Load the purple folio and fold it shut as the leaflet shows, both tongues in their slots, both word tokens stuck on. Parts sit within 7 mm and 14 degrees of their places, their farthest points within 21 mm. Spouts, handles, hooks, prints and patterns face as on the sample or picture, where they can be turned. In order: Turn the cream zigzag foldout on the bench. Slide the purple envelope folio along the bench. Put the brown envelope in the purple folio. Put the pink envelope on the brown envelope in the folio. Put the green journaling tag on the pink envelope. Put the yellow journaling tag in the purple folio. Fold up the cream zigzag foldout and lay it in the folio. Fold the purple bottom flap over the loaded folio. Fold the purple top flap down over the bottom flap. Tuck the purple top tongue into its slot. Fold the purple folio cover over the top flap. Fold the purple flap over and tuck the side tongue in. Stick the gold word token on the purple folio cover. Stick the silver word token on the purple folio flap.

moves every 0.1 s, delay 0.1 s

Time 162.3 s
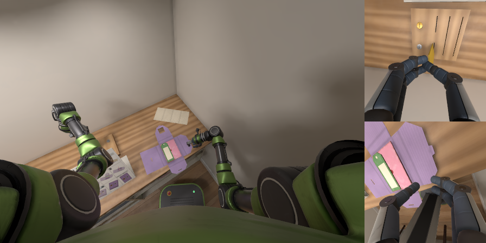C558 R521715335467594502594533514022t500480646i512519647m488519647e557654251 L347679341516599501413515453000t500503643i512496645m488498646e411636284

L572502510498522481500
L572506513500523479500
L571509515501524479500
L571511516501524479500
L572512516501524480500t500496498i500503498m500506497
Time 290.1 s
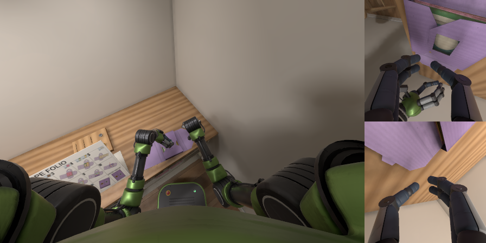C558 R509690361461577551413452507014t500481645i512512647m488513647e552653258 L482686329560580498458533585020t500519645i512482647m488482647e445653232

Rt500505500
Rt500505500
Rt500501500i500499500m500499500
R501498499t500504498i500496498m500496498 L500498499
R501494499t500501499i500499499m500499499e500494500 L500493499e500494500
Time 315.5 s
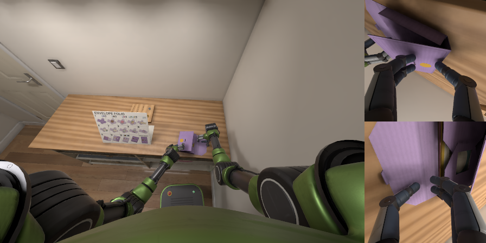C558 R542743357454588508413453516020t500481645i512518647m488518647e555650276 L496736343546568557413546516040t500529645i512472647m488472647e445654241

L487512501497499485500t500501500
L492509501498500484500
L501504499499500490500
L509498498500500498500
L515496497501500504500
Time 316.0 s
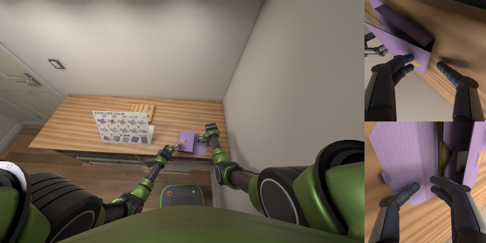C558 R542743357454588508413453516020t500481645i512518647m488518647e556650276 L492740343558560555423562514045t500532645i512469647m488469647e445654240

Rt500493503 L516496497501500508500
L515498497502500510500
L513500498502500511500
Rt500493502 L509501498502500509500
L505500499501500506500
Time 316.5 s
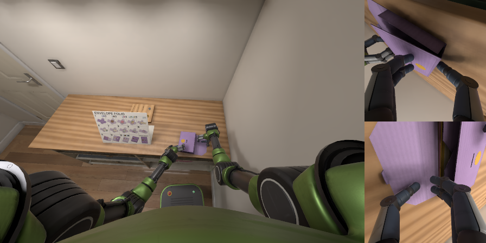C558 R542743357454588508413453516020t500481646i512518647m488518647e556650276 L498739343551565556416553515045t500532645i512469647m488469647e446654242

hold
hold
hold
R500497498
R500491498t500493501
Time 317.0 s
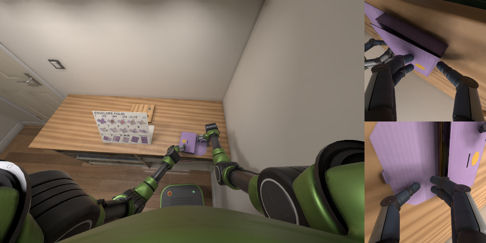C558 R542742356454588508413453516021t500480646i512518647m488518647e556650276 L499739342547567557414548515045t500532645i512469647m488469647e447654243

R503480498
R507471498t500500499
R520476497501500499500t500505499
R532488495500499498500t500506499
R536498496500498498500
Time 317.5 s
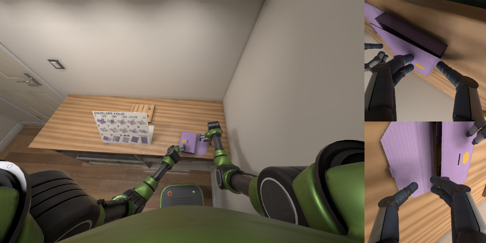C558 R547734356455589509413454516023t500478646i512518647m488518647e556651271 L499739342547567557414548515045t500532645i512469647m488469647e446654243

R531503496499498498500
R520503498
R511502498
R504501498500500499500
R501500498
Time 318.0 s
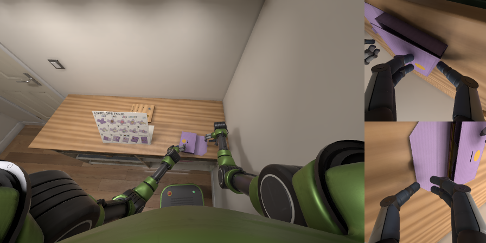C558 R557735354456590507412456515020t500481646i512518647m488518647e558651271 L499739342547567557414548515045t500532645i512469647m488469647e446654243

hold
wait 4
R499499500
hold
R499499499
hold
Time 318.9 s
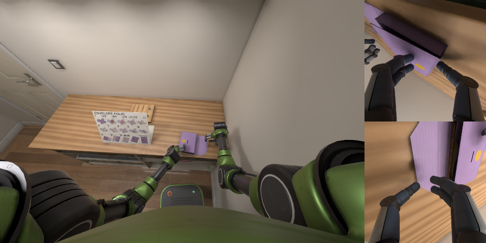C558 R557735355457590507411456515020t500481646i512518647m488518647e558651271 L499739342547567557414548515045t500532645i512469647m488469647e446654243

hold
R500506499
R500512498
R500517498
R500518498500501500500
R497514499
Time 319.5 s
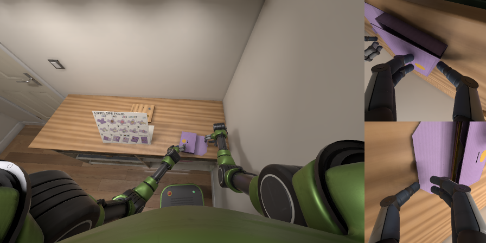C558 R557741354456590507412456515020t500481646i512518647m488518647e558651273 L499739342547567557414548515045t500532645i512469647m488469647e446654243

R495510499
R492505500
R491500500
R492492500
R492484501
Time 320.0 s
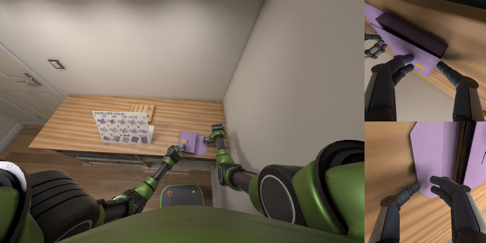C558 R554742354457590507412456516020t500481646i512518647m488518647e558650274 L499739342547567557414548515045t500532645i512469647m488469647e446654243

R491476501501500502500
R488471501501500505500
R484470501502500508500
R481472503502500512500
R477477503503500514500
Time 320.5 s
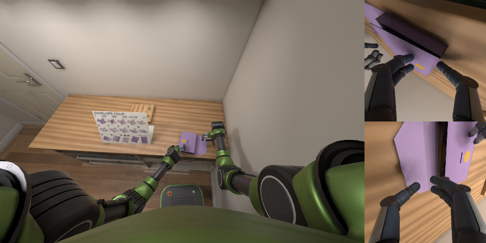C558 R548731356450586509416449515020t500481646i512518647m488518647e557651270 L499739342547567557414548515045t500532645i512469647m488469647e446654243

R473481504503500514500
R470487504502500513500
R469493505502500511500
R476500504501500508500
R485504502
